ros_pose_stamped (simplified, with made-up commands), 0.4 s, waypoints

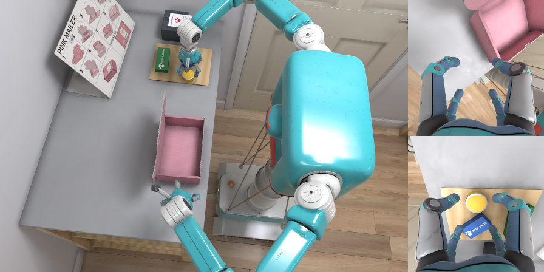R 457 -319 932, 0 0 -100, 72 -69 0, 79, tips 0 -46 123, 46 0 124, 0 46 123, -46 0 123. L 415 252 989, 1 -40 -92, 29 -88 39, 77, tips 0 45 124, 46 0 124, 0 -45 123, -46 0 123. Base. Camera 365 531 2115, 0 -42 -91, -99 -10 5
right_pose: {position: {x: 0.4568, y: -0.3186, z: 0.9320}, orientation: {x: 0.920, y: 0.393, z: 0.002, w: 0.000}}
right_gripper: {position: 0.0786}
right_thumb: {thumb_x: 0.0000, thumb_y: -0.0462, thumb_z: 0.1231}
right_index: {index_x: 0.0456, index_y: 0.0000, index_z: 0.1235}
right_middle: {middle_x: 0.0000, middle_y: 0.0458, middle_z: 0.1233}
right_ring: {ring_x: -0.0457, ring_y: 0.0000, ring_z: 0.1234}
left_pose: {position: {x: 0.4154, y: 0.2523, z: 0.9890}, orientation: {x: 0.968, y: 0.143, z: -0.025, w: 0.204}}
left_gripper: {position: 0.0773}
left_thumb: {thumb_x: 0.0000, thumb_y: 0.0453, thumb_z: 0.1237}
left_index: {index_x: 0.0457, index_y: 0.0000, index_z: 0.1237}
left_middle: {middle_x: 0.0000, middle_y: -0.0455, middle_z: 0.1234}
left_ring: {ring_x: -0.0455, ring_y: 0.0000, ring_z: 0.1233}
base: {forward: 0.0000, left: 0.0000, turn_left: 0.000}

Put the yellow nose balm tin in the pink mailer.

right_pose: {position: {x: 0.4563, y: -0.3187, z: 0.8769}, orientation: {x: 0.918, y: 0.397, z: 0.001, w: 0.000}}
right_gripper: {position: 0.0787}
right_thumb: {thumb_x: 0.0000, thumb_y: -0.0464, thumb_z: 0.1231}
right_index: {index_x: 0.0455, index_y: 0.0000, index_z: 0.1236}
right_middle: {middle_x: 0.0000, middle_y: 0.0457, middle_z: 0.1234}
right_ring: {ring_x: -0.0456, ring_y: 0.0000, ring_z: 0.1234}
left_pose: {position: {x: 0.4152, y: 0.2521, z: 0.9890}, orientation: {x: 0.968, y: 0.143, z: -0.025, w: 0.204}}
left_gripper: {position: 0.0778}
left_thumb: {thumb_x: 0.0000, thumb_y: 0.0455, thumb_z: 0.1237}
left_index: {index_x: 0.0461, index_y: 0.0000, index_z: 0.1237}
left_middle: {middle_x: 0.0000, middle_y: -0.0458, middle_z: 0.1234}
left_ring: {ring_x: -0.0459, ring_y: 0.0000, ring_z: 0.1233}
